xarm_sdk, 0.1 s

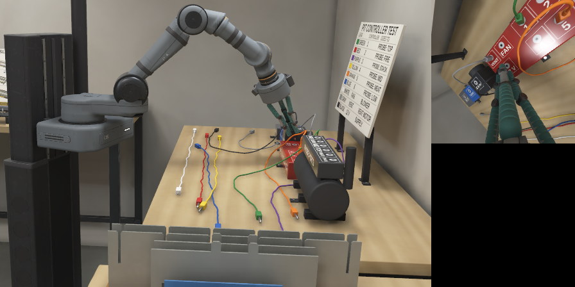R 669 333 968, 35 36 -86, 29 -92 -27, 16. Base. Camera 1033 -1457 1347, -33 92 -23, 94 34 3
arm.set_servo_cartesian([669.1, 332.6, 967.8, -162.6, -25.4, 9.6])
arm.set_gripper_position(109)
base.move(0.0, 0.0, 0.0)

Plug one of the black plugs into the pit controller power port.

arm.set_servo_cartesian([669.1, 332.6, 965.8, -162.6, -25.4, 9.6])
arm.set_gripper_position(0)
